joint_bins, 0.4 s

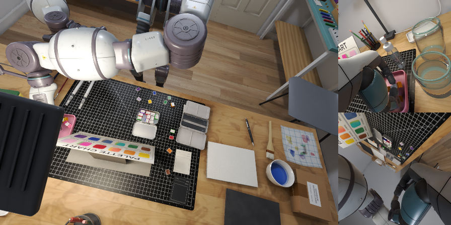R joints 28 54 -27 127 136 -39 90, 479 -53 227, 7 76 64, 8 64 -77, 4, tips 24 41 133, 27 74 135, 9 56 79. L joints 103 2 -98 77 40 -92 112, 778 -184 30, 4 1 -100, -86 -51 -4, 2, tips 24 -42 133, 27 -72 136, 9 -56 79. Torso joints 420. Base. Camera 948 177 654, -49 5 -87, -21 96 17

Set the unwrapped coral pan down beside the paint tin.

128 128 128 128 128 128 128 0 128 128 128 128 128 128 128 128 128 128 128 128 128 128 128 128 22 128 132 128 127 122 128 128 128 134 128 128 128 128
